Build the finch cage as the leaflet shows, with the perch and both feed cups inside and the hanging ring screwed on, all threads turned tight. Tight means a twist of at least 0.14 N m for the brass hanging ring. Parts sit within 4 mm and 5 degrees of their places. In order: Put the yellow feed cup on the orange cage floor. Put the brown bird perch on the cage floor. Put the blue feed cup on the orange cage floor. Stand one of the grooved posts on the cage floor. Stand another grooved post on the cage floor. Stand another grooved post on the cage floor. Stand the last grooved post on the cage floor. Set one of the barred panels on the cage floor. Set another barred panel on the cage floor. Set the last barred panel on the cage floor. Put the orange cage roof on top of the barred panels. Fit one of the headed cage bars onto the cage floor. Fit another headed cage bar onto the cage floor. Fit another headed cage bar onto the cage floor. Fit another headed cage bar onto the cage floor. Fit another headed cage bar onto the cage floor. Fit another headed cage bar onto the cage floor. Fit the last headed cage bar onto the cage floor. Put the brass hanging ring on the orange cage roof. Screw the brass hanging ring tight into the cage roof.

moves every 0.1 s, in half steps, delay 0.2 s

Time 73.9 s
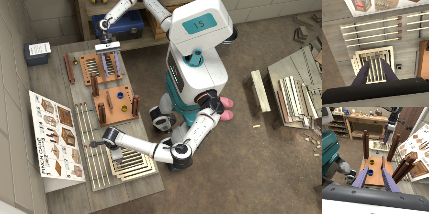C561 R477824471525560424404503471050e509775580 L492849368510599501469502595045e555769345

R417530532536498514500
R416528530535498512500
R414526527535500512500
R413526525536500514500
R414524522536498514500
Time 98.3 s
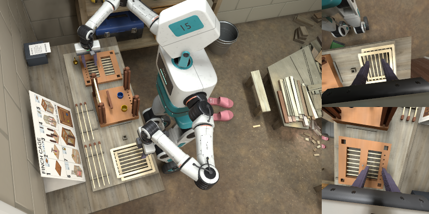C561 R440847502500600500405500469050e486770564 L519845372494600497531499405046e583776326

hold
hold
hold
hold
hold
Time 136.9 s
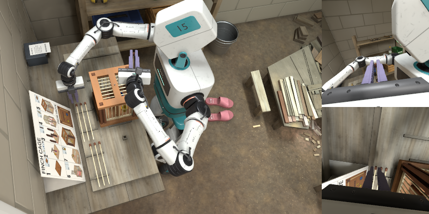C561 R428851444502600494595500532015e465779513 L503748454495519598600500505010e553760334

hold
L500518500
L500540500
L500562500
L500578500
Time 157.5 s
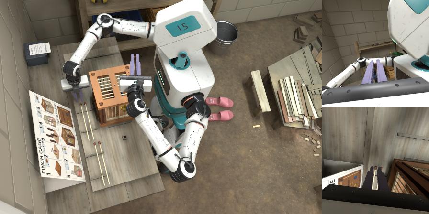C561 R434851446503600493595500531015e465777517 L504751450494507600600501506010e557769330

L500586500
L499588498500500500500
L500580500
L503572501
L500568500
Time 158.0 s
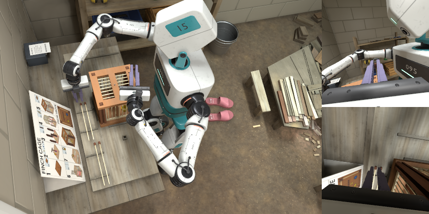C561 R434851446503600493595500531015e465777517 L504771450494506600600501506010e559780328

L500564500
L500556500
L500548500500500500500
L500540500
L499534498
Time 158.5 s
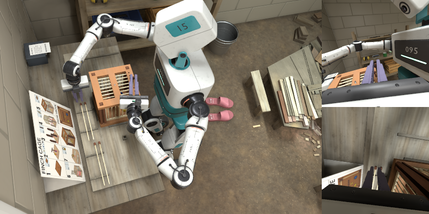C561 R434851446503600493595500531015e465777517 L505790450494506600600501506010e560789328

L499526498
L500518500
hold
L500502500
hold
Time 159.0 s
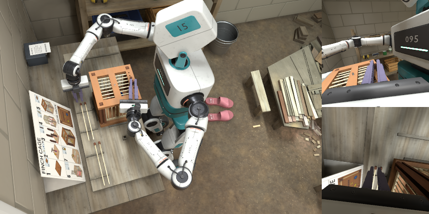C561 R434851446503600493595500531015e465777517 L504798450494506600600501506010e560793328

L500500500
R500502500 L500502500
R500514500 L500508500
R500528500 L500514500
R500532500 L500516500
R500528500 L500516500
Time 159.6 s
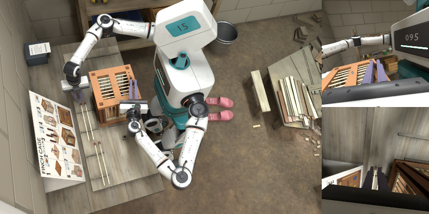C561 R434853446503600493595500531015e465777517 L504800450494506600600501506010e560793328

R502524499
R500520500
R500518500
R500514500
R500508500
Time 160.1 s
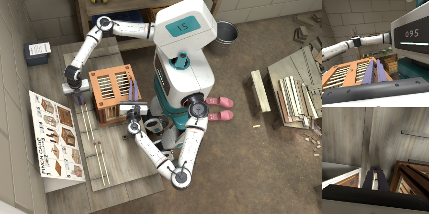C561 R434860446503600493595500531015e464781517 L504802450494506600600501506010e560795328

L500500500
hold
hold
hold
R500500500500500500485 L500500500500500500510
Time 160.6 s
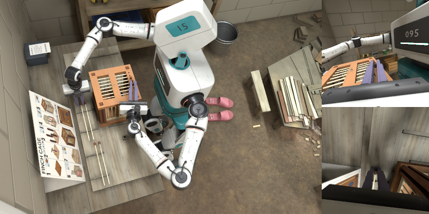C561 R434861445503600493595500531015e464782517 L504802450494506600600501506010e560794328

hold
hold
hold
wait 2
R497480499 L499486487500500500494
R497458499497502499500 L499474470495500499500
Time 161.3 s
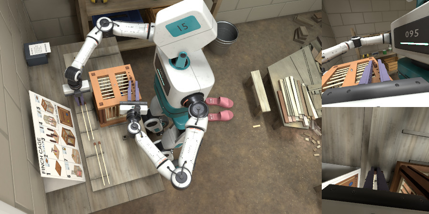C561 R434861446503600494595499532011e464782517 L505802450494506600600501506020e560795328

R500444496495512496500 L495472452484498496500
R503440494494524490500 L491476441474496494500
R506434490491530484500 L484482433466496494500e528436496
R509430488490532483500 L480488429464496493500
R510428490493532483500e504470502 L477494428463496492500
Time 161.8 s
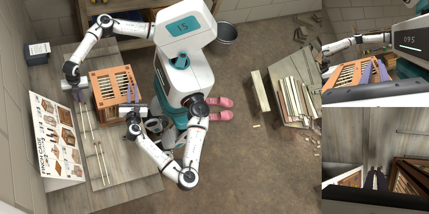C561 R434850445506599490597497522011e465778518 L503797440492518598600499508020e566786326

R512430489493532483500 L474502427464496491500
R514430488493532481500 L470512427464494491500
R517430490494530478500 L466520429464494491500
R520432491497530479500 L462530434463494492500
R520432491497530479500 L459542441463496492500
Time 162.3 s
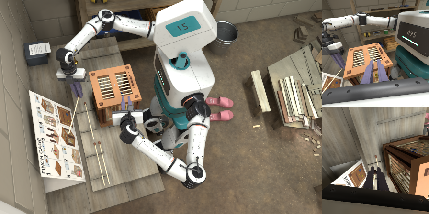C561 R437831442517596479598481493011e466771519 L496796420491550586599495514014e568774327

R523434491498528476500 L457552449465496492500
R524434493498528476500 L454558457465494492500
R528436493500528477500 L454562464463494492500
R528436493499528475500 L454564469463494492500
R529436495501528474500 L455566470464496493500
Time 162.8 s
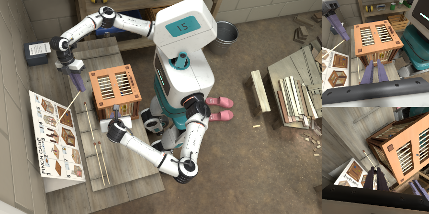C561 R443812439530590469586460467011e467766519 L485808404493577564598492520014e558767330

R530438496503526473500 L455568470464496493500
R533440497503526473500 L454568473464496493500
R533442497503526473500 L455568475462496494500
R534444499505524472500 L456568477462496494500
R537444500506522471500e508482509 L456568477463496496500
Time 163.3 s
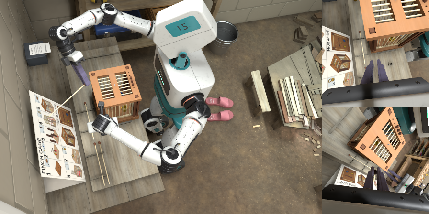C561 R452794438542582461562443446011e468761520 L472826396497594534596493527014e541763339

R537444500506522471500 L458568476463496496500
R538446501506522471500 L464564477466498497500
R539448503505522469500 L477556484476500498500
R539448503507522468500 L488542491487500501500
R540450505508520470500 L496522498
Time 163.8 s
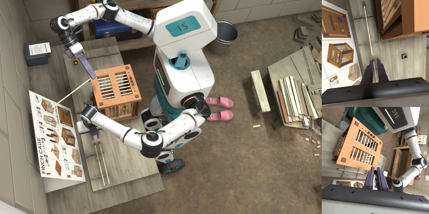C561 R462779438553571454531433432011e470757523 L461845389502600499595498531014e524763354

R541452506508518470500 L500506500
R542454508509518467500 L500500500500500500500
R540454509509518467500
R541454511510518469500
R539456512510516469500
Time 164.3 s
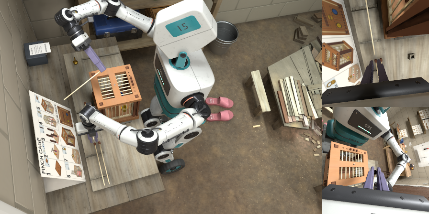C561 R473765439563558448497435424011e471756530 L459851388502600493595500531014e521765357

R540458514510516466500
R541460515510514466500e515494538
R541462518510514466500e516496539 Le500492504
R540462521510512466500
R539464524510512466500
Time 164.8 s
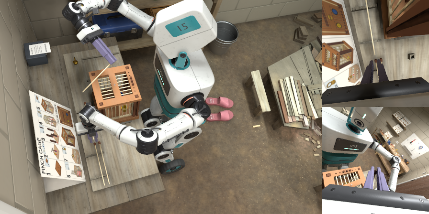C561 R484753443569542442466448422011e474755540 L459851388502600493595500531014e521765357

R538466526510512466500 L500500500
R536470530510510466500
R533472534510508466500
R531476538512508465500
R526484541512506465500
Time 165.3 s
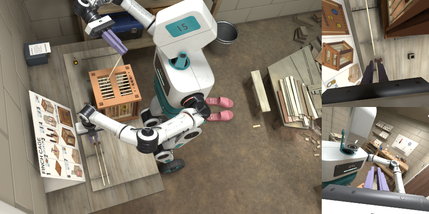C561 R495743449573525437443471423011e479757552 L459851388502600494595500531014e521764357

R518498538510506466500
R508512530508504470500
R504524519504502484500
R501532506501500495500
R500522500
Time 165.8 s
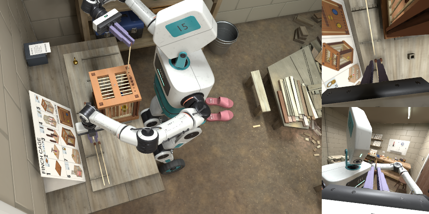C561 R501741459574508433433499425011e485764565 L459851388502600494595500531014e521764357

hold
hold
hold
hold
R500506500
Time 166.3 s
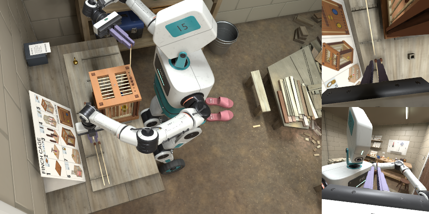C561 R501745460574506434433501425011e486767567 L459851388502600493595500531014e521764357

R501510502501500502500
R501512502
R501512502
R500510500
R500508500
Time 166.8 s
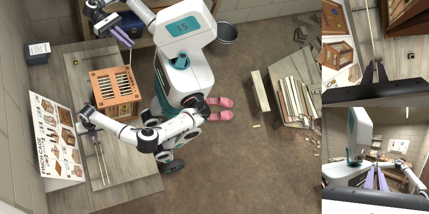C561 R501747460574507434433501425011e486767567 L459851388502600493595500531014e521764357

R500506500
hold
hold
hold
R500518500
R500540500e505508509
